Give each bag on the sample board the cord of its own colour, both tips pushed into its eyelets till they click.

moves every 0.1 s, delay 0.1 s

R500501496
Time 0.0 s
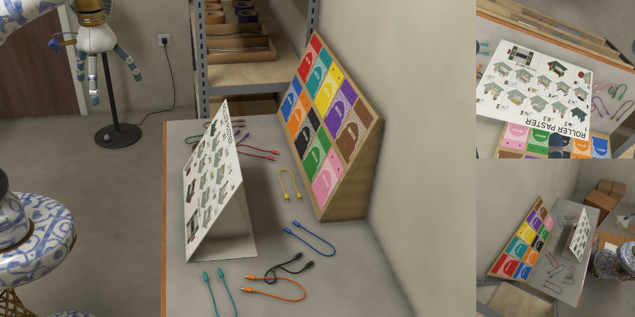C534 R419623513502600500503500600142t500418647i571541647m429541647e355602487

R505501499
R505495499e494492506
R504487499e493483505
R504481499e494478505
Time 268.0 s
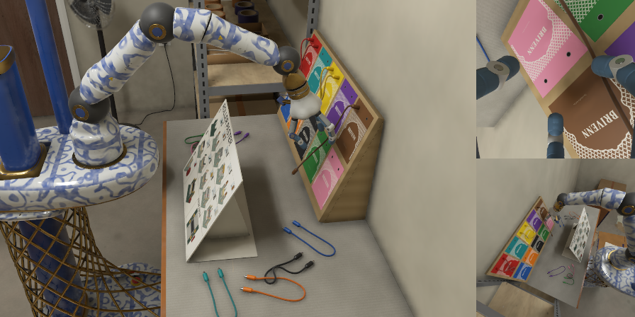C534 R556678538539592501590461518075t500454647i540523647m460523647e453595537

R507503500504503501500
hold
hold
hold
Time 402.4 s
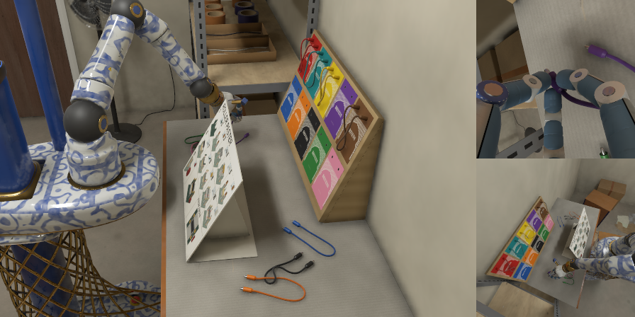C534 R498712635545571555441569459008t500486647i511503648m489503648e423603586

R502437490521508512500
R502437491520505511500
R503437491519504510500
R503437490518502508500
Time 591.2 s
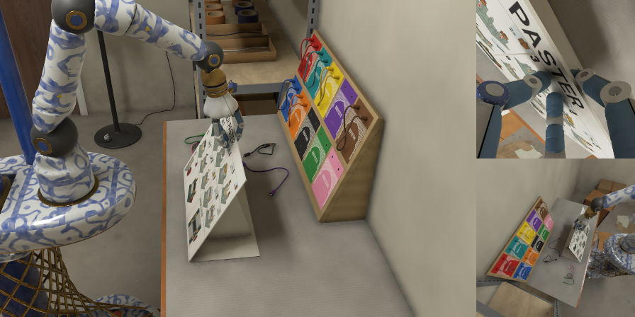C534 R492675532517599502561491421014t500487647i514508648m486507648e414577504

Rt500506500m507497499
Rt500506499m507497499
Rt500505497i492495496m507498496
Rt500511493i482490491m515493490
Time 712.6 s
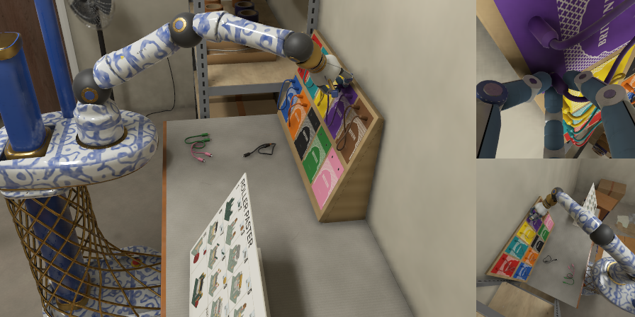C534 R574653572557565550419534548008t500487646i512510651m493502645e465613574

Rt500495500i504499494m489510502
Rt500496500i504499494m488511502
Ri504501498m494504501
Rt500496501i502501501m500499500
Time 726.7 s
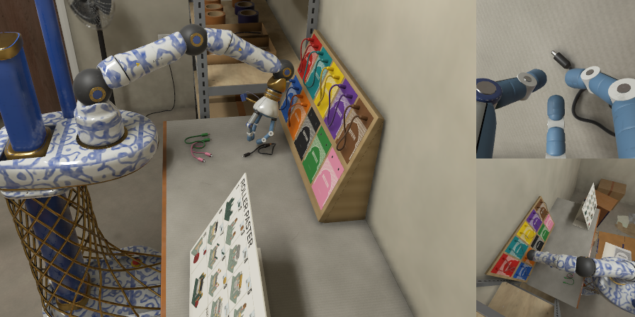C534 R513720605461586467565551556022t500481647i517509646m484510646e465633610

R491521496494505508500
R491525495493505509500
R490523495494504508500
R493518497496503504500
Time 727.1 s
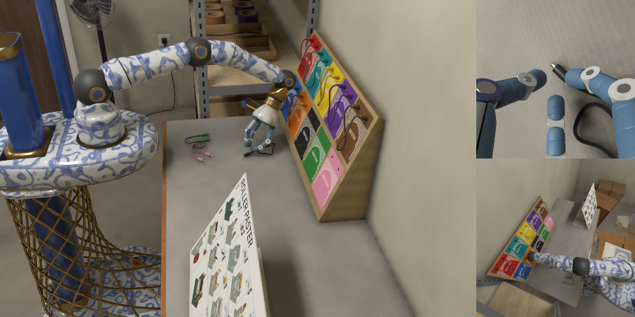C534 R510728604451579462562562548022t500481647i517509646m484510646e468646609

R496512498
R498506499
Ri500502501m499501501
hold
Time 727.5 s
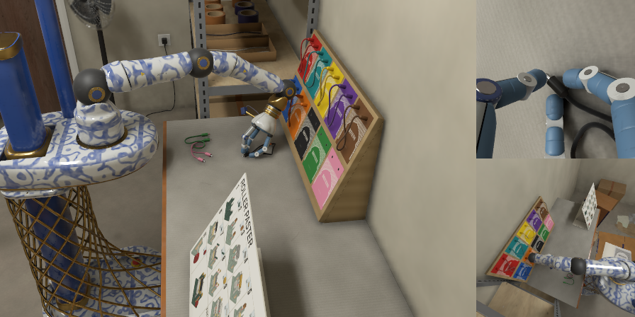C534 R507733603448576461561566544019t500481647i516507645m485507645e469652609

Ri501504502m498503502
Rm498504502
Ri501505502m498505502
R499503499i502506502
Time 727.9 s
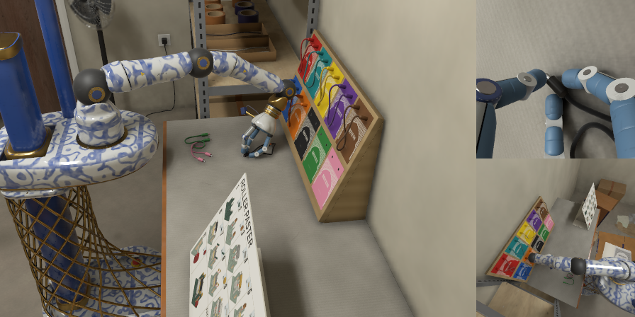C534 R507733603448576461561565544019t500481647i515507645m484507646e469652609

Rm498506502
Ri502507503
R499503499500499501500
R499505499500497501500i503508503m497507503
R499505499500496500500
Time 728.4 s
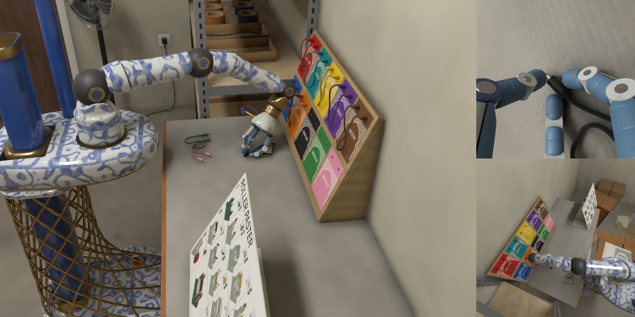C534 R507733603447575461561566544019t500481647i515507646m484508646e469652609

R499505498m497508503
Ri504509504
Rm496509503
Ri504510504m496510503
Ri505511504
R499504499500501500500m496511503
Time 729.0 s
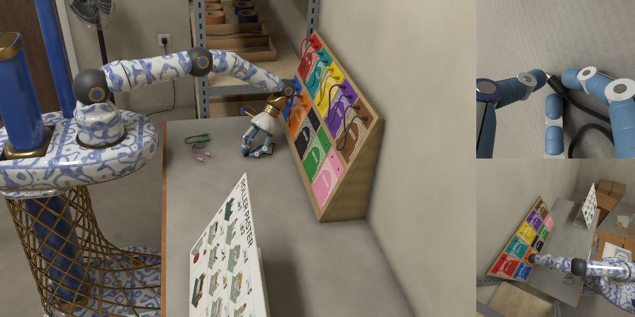C534 R507733603449575459559566547019t500481647i515507646m485507646e468652610

R499503499i505512503m495511503
Ri506512503m495511503
Ri506512503
hold
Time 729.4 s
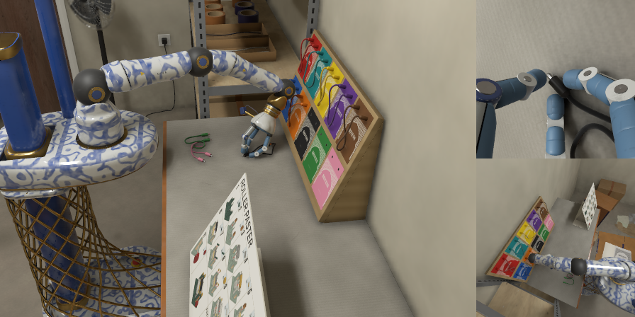C534 R507732602448575459560566546020t500481647i515509646m485509646e468651609

Rt500502500i503507503m497506503
Rt500505500i486493496m513492496
hold
Ri489494496
Ri492500498m509499498
hold
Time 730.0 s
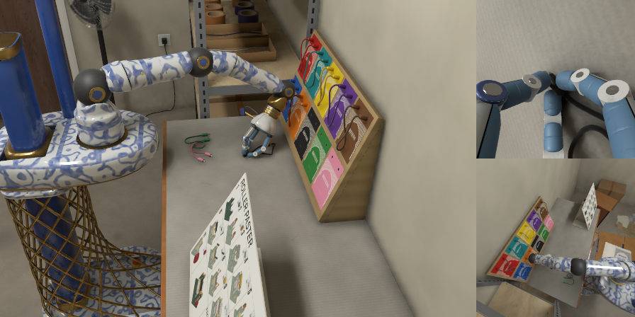C534 R507734603448575459560566546009t500486647i511503646m489503646e468652609

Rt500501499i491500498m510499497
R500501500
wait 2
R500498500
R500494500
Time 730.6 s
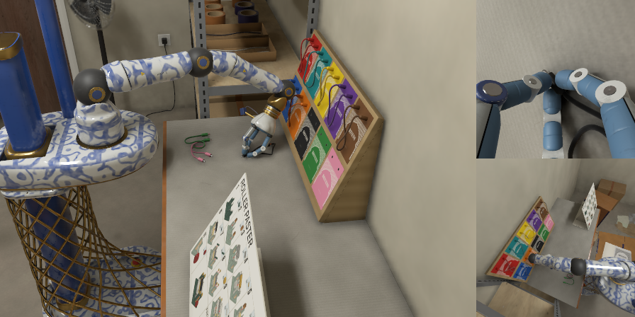C534 R507733603448575459560566546008t500487646i511502647m489502647e468652609

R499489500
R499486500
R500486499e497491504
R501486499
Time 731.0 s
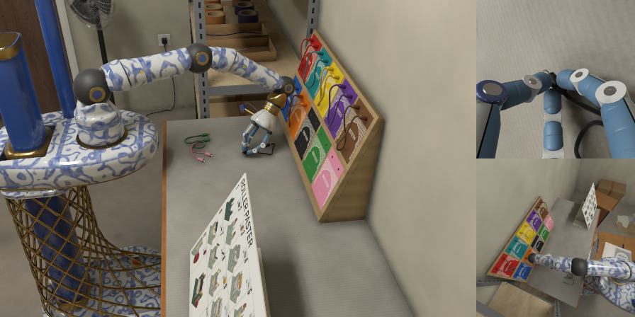C534 R507729603449576459560566546008t500487646i511503647m489503647e468648610

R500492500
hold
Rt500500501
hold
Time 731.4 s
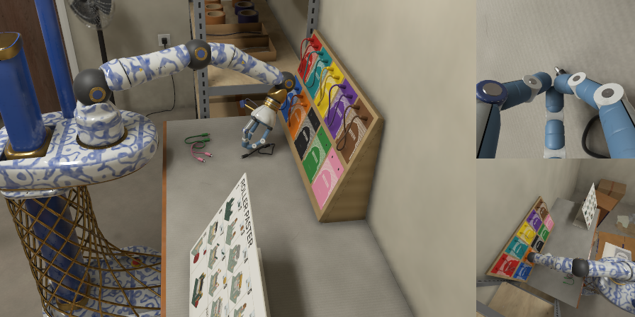C534 R507726602448575459560566546002t500487646i507503646m494502645e467646611

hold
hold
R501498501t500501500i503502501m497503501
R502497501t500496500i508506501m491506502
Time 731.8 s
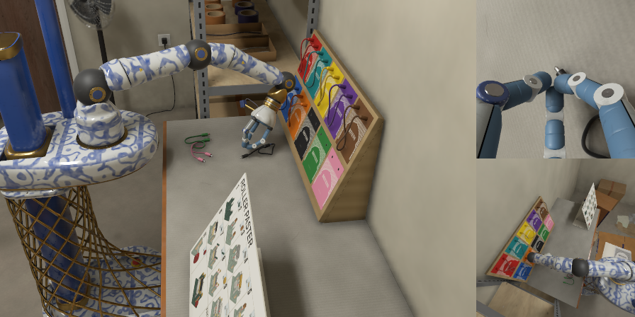C534 R507726602448575459560566546002t500487647i507503646m494502645e467646611

Rt500494500i509506501m490507502
Rm492505501
Ri504502500
hold
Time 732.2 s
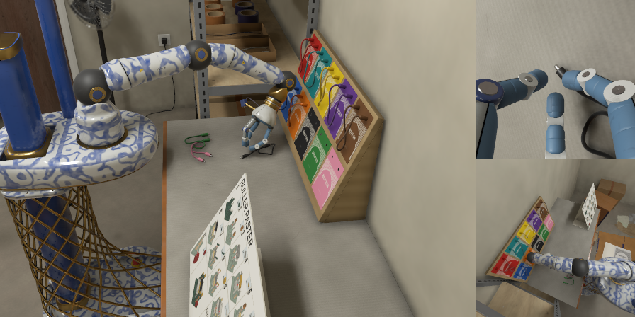C534 R508725603448575459560566546019t500482647i515509647m485508647e467646611

hold
hold
R496511497499504502500
R494521493498508503500
R495521493499506502500
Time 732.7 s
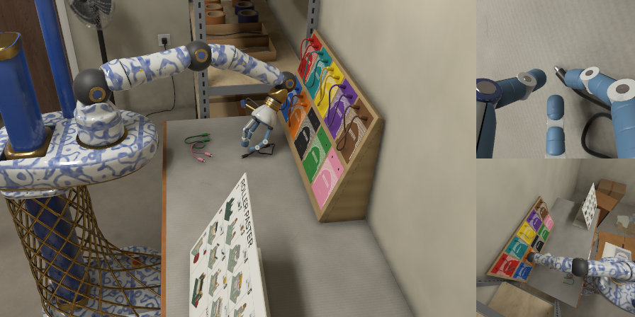C534 R507727602447575460560567544022t500481647i516509647m484509647e468648610

R496514496
R498507499
hold
Ri501503502m499504501
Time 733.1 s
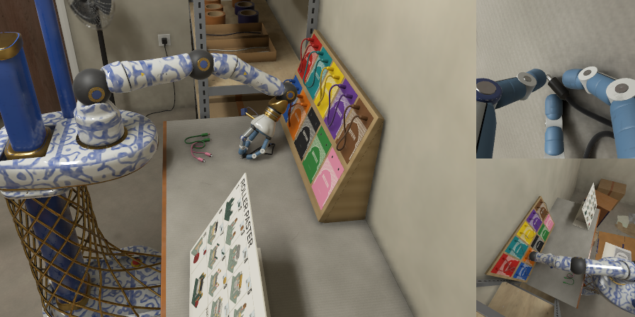C534 R505733601443573462561568540019t500481647i515507645m484507646e469653608

Ri502504502
Ri502505502m499505501
Ri502506502m499506502
R499503499i503507502m499507502
hold
Ri503508503m499508502
hold
Ri503509503m498509502
Rt500505500i490496500m510496500
Ri486495497m514495497
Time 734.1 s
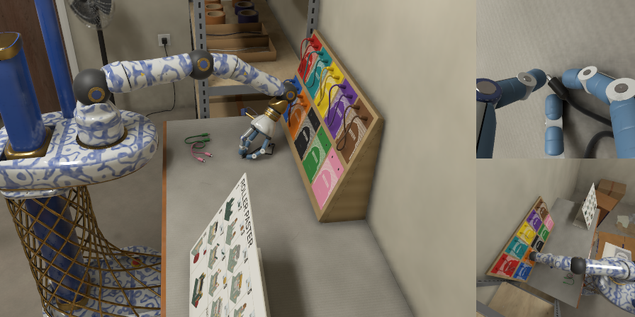C534 R505733600443573462561568540019t500481647i515507646m484507646e469653608

hold
Ri492501498m508501498
Ri492503498m508503498
Rt500502499
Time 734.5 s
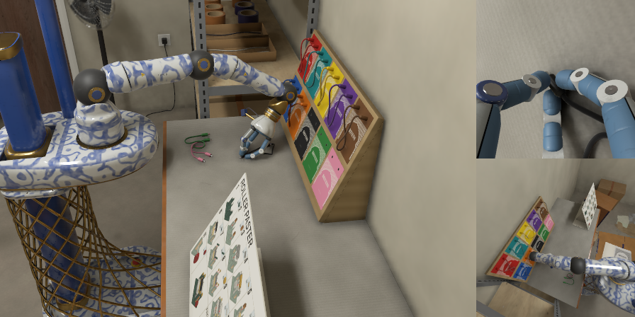C534 R505734600443573462561568540009t500485647i511502646m488502646e469654608

hold
hold
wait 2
R500498500
R500495500
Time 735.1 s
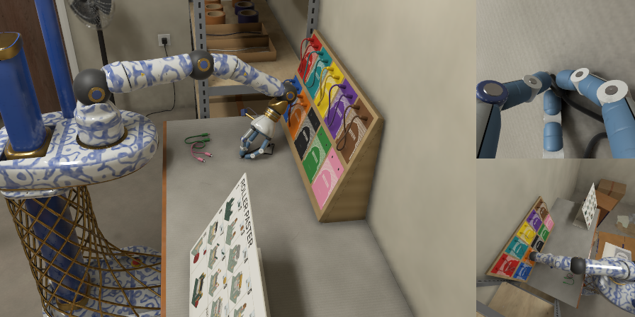C534 R505733600443573462561568540009t500487647i511503646m488503646e469653608

R500490500
R500487500t500499501i490498497
R500485500t500499500i489497496
R500486500i488496496m508499497
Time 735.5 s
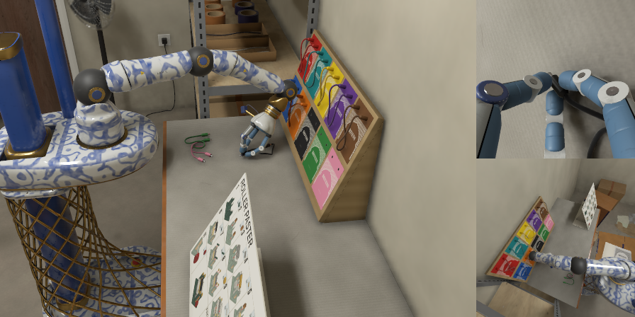C534 R505730600443573462561568540010t500487646i512506648m488506647e469650608

R500492500
Ri488496496m509499496
Rm510498496
hold
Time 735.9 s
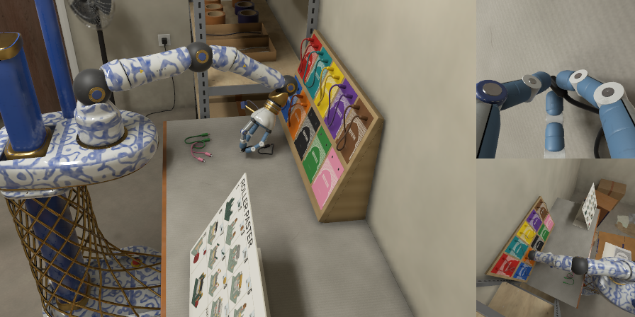C534 R505726600443573462561568540010t500486646i510503648m487506648e468647609

hold
hold
Re502499496
Re504496489
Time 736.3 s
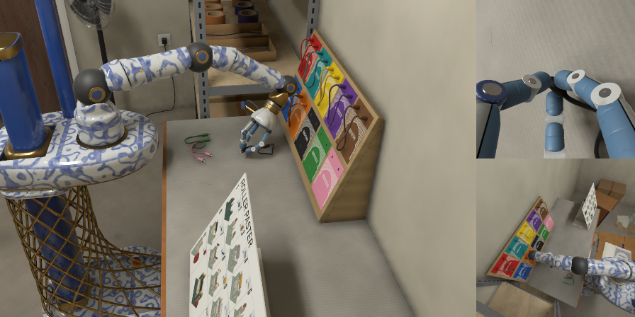C534 R505726600443573462561568540009t500486646i509502648m487506648e468647609

Re506496486
Re505496485
Re505497484
Re506500485
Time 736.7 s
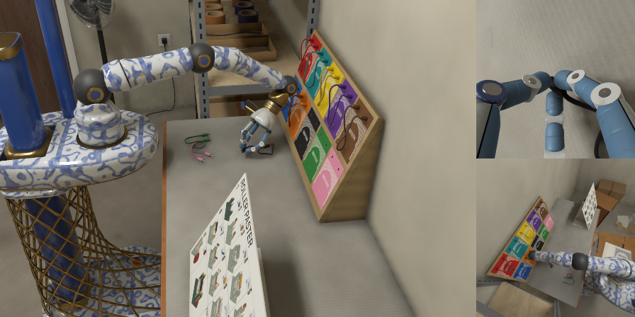C534 R505726600443573462561568540009t500486646i509502648m487506648e470646603

R499496500e502495488
R499487501501498497500e498478494
R499477501503492492500e491453497
R498469502506484485500e476426499
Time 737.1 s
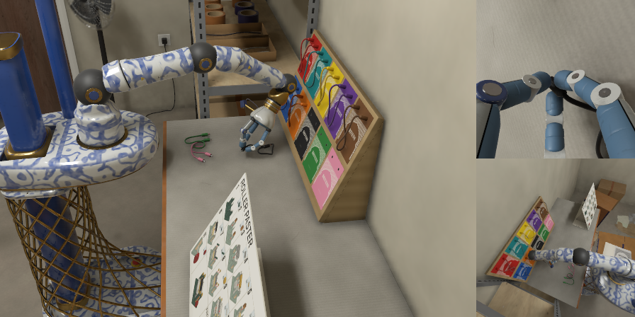C534 R505724601445575462562567541009t500486646i509502648m487506648e471641598

R496464503509477479500e463413497
R495462503509475478500e456419492
R496463502509475479500
R497464501510475480500
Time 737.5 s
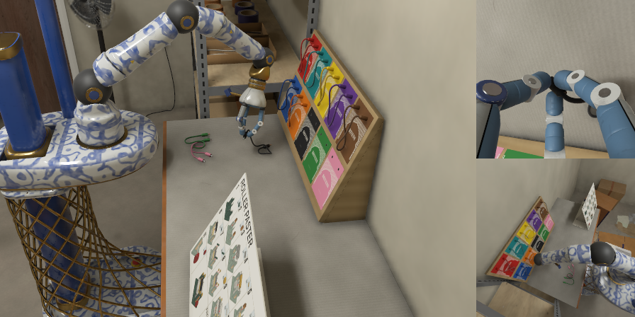C534 R505709602482590460560542568009t500486646i509502648m487506648e457607596

R496464501511475480500
R496464501511475479500
R497465501511476478500
R497466500512477479500
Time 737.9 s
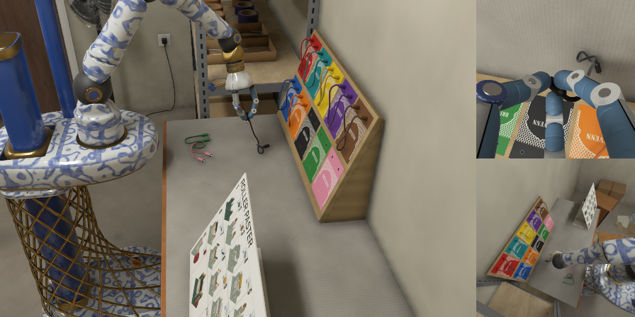C534 R505693603525594477537513592009t500486646i509502648m487506648e433583588

R497466500512477479500
R497466500511478479500
R498466501510479480500
R499467501510481480500
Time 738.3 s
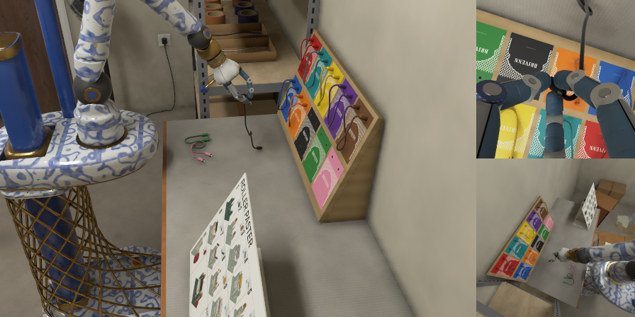C534 R505678604558581507503489599009t500486646i509501648m487506648e411573579

R500467500510481481500
R500467501510481482500
R500468502510480483500
R500470503511477484500
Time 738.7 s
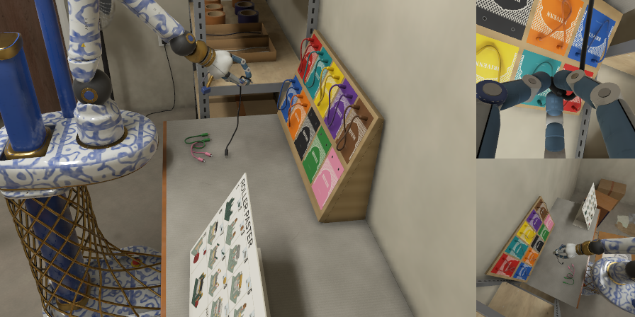C534 R505662605572558537469479593009t500486646i509501648m487506648e399571574

R501477501511475485500
R502491496510476489500
R503505487508481493500e545510484
R504519474505490496500
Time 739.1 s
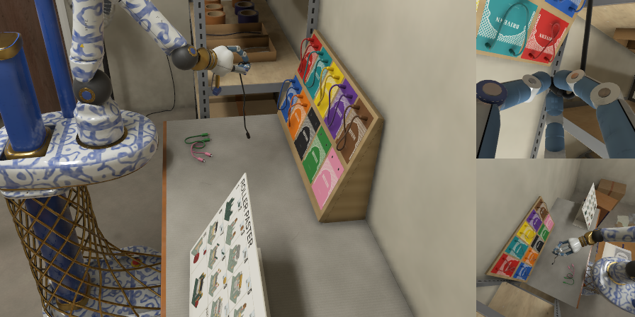C534 R504652606563536569435476572009t500486646i509501648m487506648e407572572

R505528464
R506531462500499500500
R507531462
R507531463
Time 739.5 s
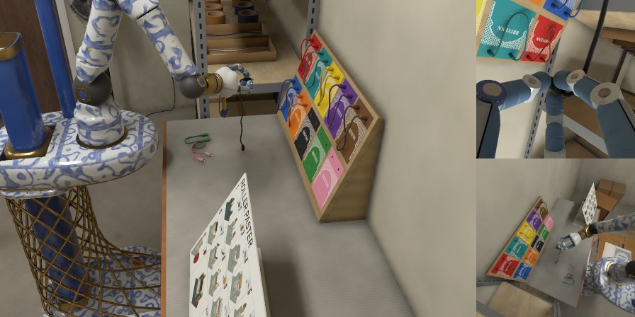C534 R506662593557531576427476565009t500486646i509501648m487506648e424578563

R511531469
R522530482
R531528497
R535522513
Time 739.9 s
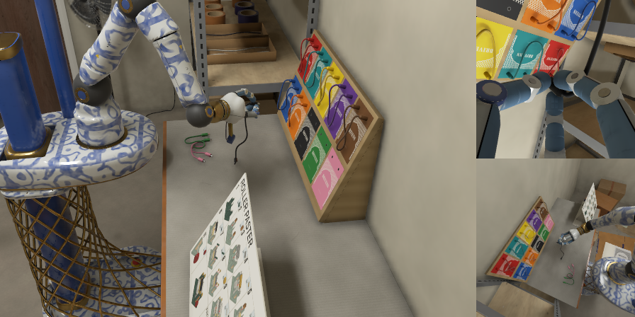C534 R512676580557531576427476564009t500486646i509501648m487506648e439588554

R537517523
R538515527
R539514527
R538513527
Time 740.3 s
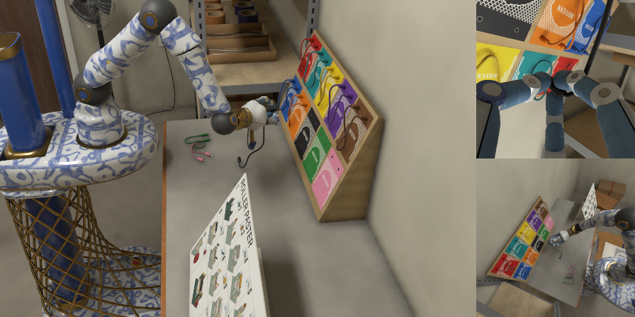C534 R528685588557531576427476564009t500486646i509501648m487506648e451598555

R536512524
R532511517
R526509509
R519506504
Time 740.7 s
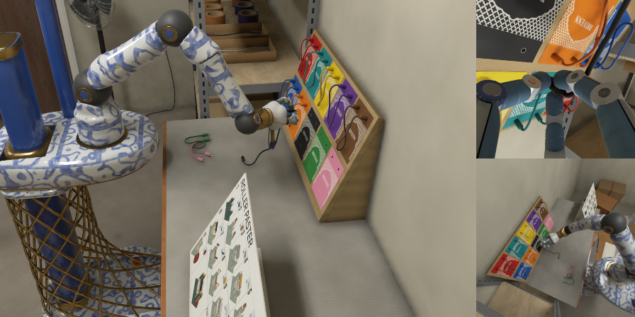C534 R544691597557531576427476564009t500486646i509501648m487506648e459607559

R512503503
R506501502
hold
hold
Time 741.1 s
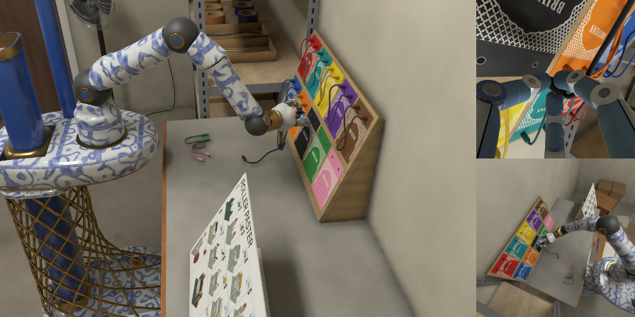C534 R550693599557531576427476564009t500486646i509501648m487506648e462611560

hold
hold
hold
hold
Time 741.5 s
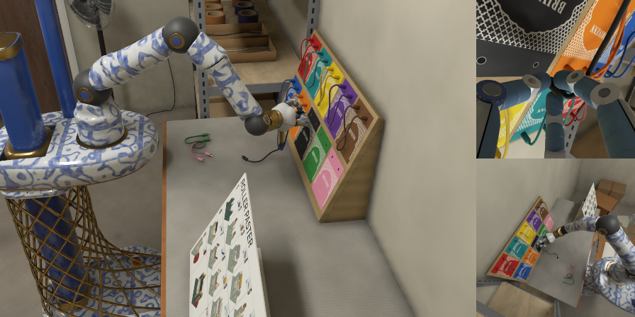C534 R550693599557531576428476565009t500486646i509501648m487506648e462611560

hold
hold
Rt500495501i489499496
Rt500495500i488498495
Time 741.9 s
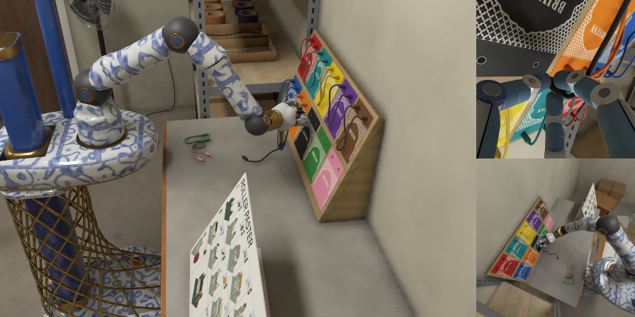C534 R550693599557531576428476565009t500486646i509501648m487506648e462611560

Ri488497495
hold
Ri489499496
Ri490501497
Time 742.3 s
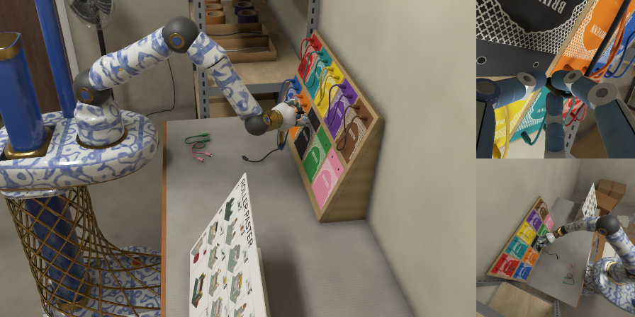C534 R550693599557531576428476565012t500481646i508499648m486507648e462611560

hold
hold
hold
hold
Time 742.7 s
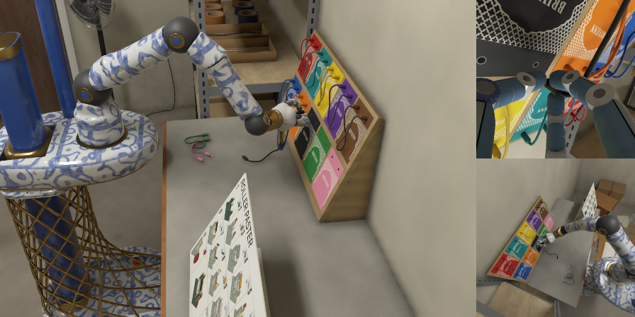C534 R550693599557531576428476565012t500481646i507498648m487508649e462611560

hold
Ri499510498
Ri501518500
Ri501520499
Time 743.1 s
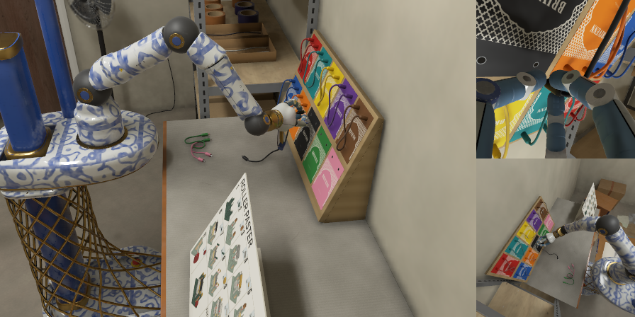C534 R550693599557531576428476565012t500481646i508498648m487508649e462611560

Ri495517496
Ri489505494
Ri492497495m504500500
hold
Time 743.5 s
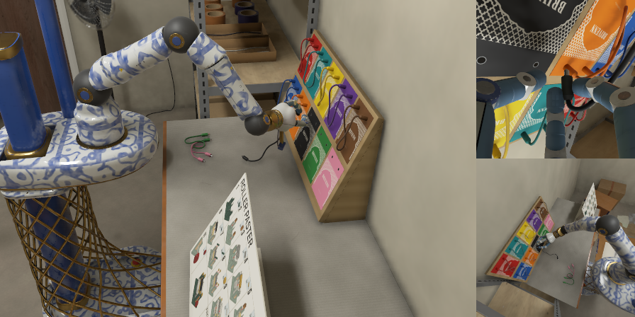C534 R550693599557531576428476565017t500481646i510522646m494503645e462611560

hold
hold
hold
hold
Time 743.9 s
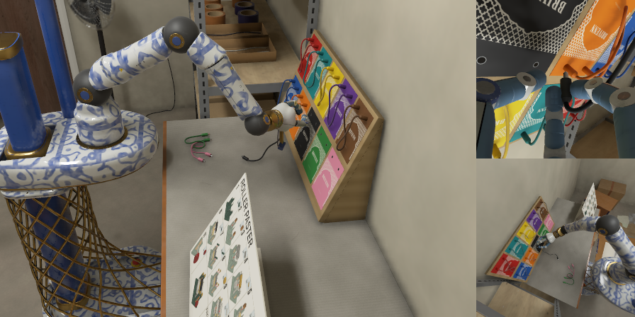C534 R550693599557531576428476565016t500481646i509520646m493502647e462611560

hold
hold
hold
hold
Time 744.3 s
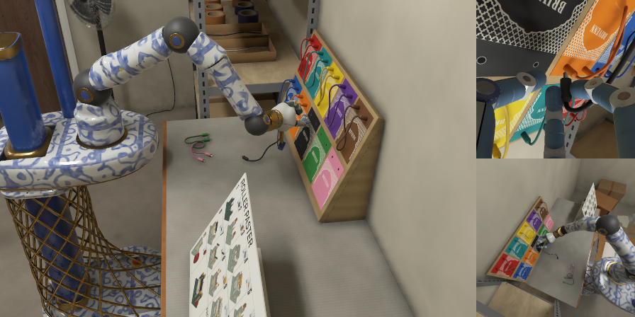C534 R550693599557531576428476565016t500481646i509520646m493502647e462611560

hold
hold
hold
hold
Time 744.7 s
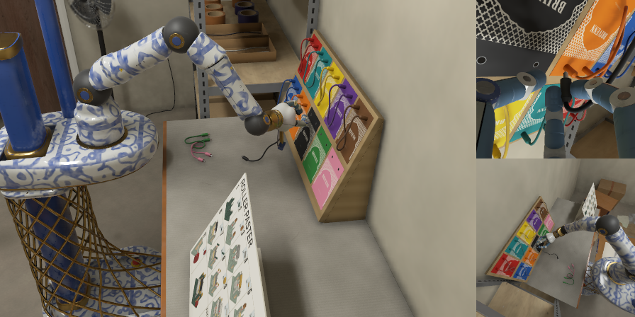C534 R550693599557531576428476565016t500481646i509520646m493502647e462611560

R500499500499501496500
R501499500498503491500
R501500500497504488500
R502500500496505486500
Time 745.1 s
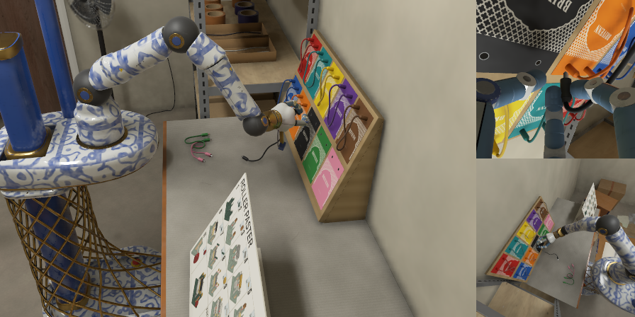C534 R550692599561528574428482567016t500481646i509520646m493502647e462611560

R502500499496505485500
R502500499495506484500
R502500500495506483500
R502501501496506483500
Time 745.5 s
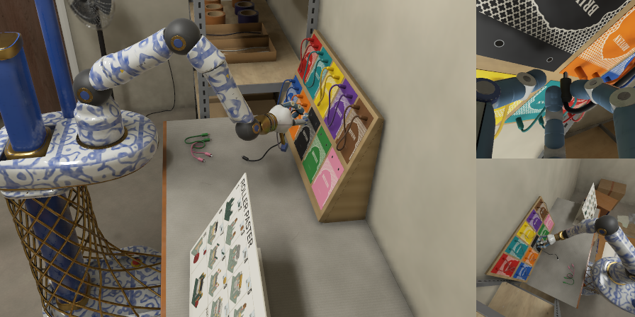C534 R551692598572518567431503573016t500481646i509520646m493502647e463612560

R503502500496506484500
R503502500496505485500
R502501500497504487500
R502501500498504490500
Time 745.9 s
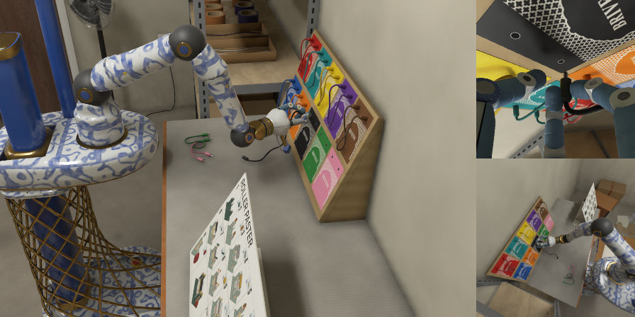C534 R553692598580503560441524577016t500481646i509520646m493502647e466618561

hold
R500500500500501498500
hold
hold
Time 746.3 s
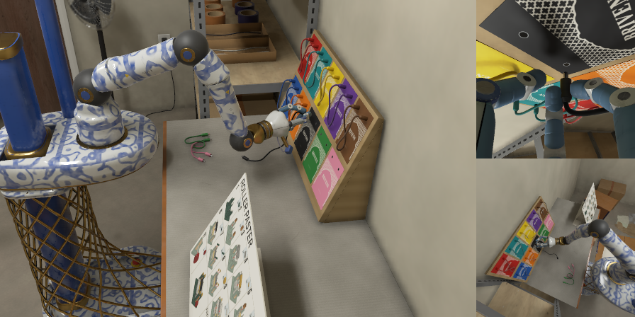C534 R553692598582496557446531579016t500481646i509520646m493502647e468621562

hold
hold
R502502500
R504504500
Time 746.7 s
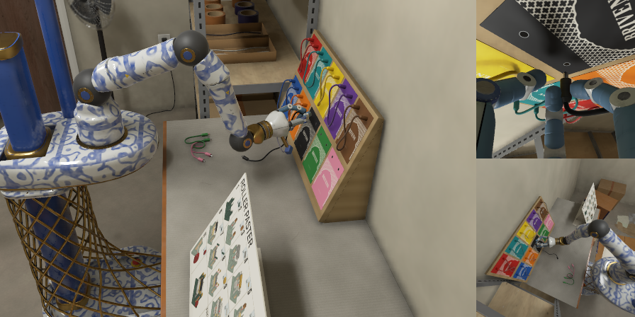C534 R553692598582496557446531579016t500481646i509520646m493502647e468621562

R504503500
R503501501
R503500502
R503500502
